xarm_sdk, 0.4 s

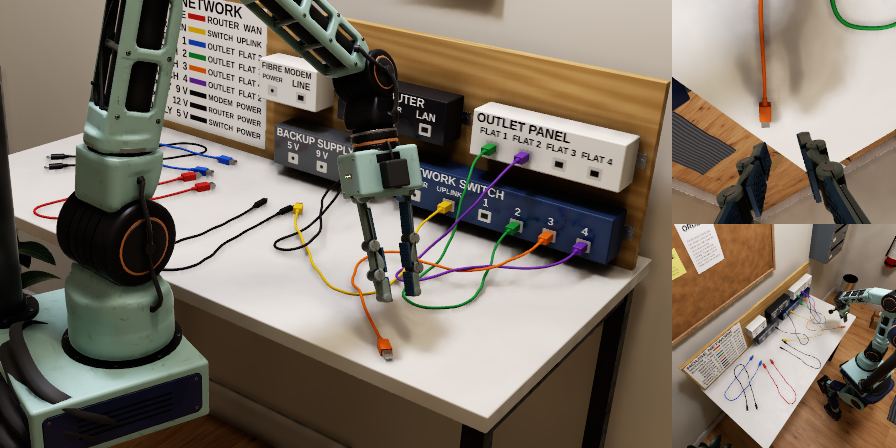R 376 -114 898, -4 -41 -91, 99 -12 0, 32. Base. Camera -345 -1007 1492, 52 75 -41, 83 -55 4
arm.set_servo_cartesian([376.4, -114.2, 898.4, 179.7, 24.6, 83.2])
arm.set_gripper_position(197)
base.move(0.0, 0.0, 0.0)

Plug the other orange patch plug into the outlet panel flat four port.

arm.set_servo_cartesian([366.4, -116.4, 870.5, 179.9, 24.5, 70.6])
